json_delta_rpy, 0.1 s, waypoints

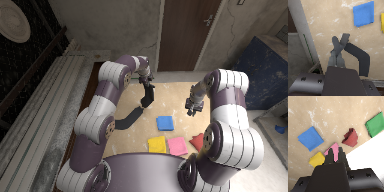R 423 -309 1081, -2 -13 -99, -36 -92 13, 16. L 604 -25 1166, 23 -16 -96, -90 34 -27, 5. Base. Head 0 52. Camera 19 -2 1783, 62 0 -79, 0 -100 0

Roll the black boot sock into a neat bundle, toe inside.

{"right": {"position": {"x": 0.1, "y": 0.0, "z": -0.1}, "rotation": {"roll": 0.0, "pitch": 0.2, "yaw": 0.5}}, "left": {"position": {"x": -1.3, "y": 2.6, "z": -13.9}, "rotation": {"roll": 0.0, "pitch": -0.1, "yaw": 0.5}, "grip": 0.07}, "head": {"pan": -0.2, "tilt": 0.1}}
